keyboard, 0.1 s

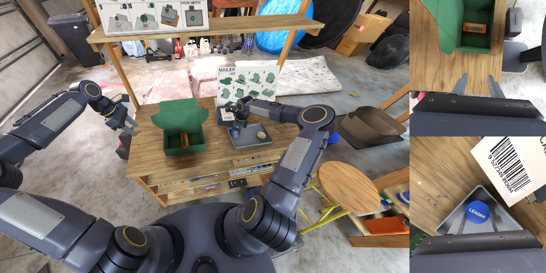R 202 658 550, 0 100 0, 49 0 87, 54. L -329 481 422, 34 94 6, 19 0 -98, 46. Base. Head -12 52. Camera 1561, 0 79 62, 100 0 0

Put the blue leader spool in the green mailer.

R> a1 r11 x9
